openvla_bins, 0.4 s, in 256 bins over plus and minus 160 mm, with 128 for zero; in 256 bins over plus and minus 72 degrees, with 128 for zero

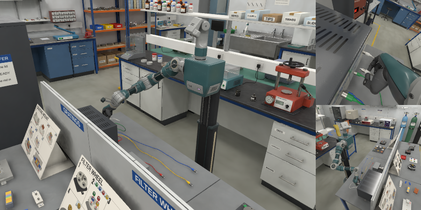R -374 111 1735, -19 97 17, -61 -25 75, 0, tips 19 35 106, 19 56 108, 6 46 62, -10 44 56, -22 42 51. Base. Camera 946, 1 -91 -42

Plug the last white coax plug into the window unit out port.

124 129 125 129 128 126 0 128 128 128 128 128 128 128 128 128 128 128 128 128 128 128 128 128 128
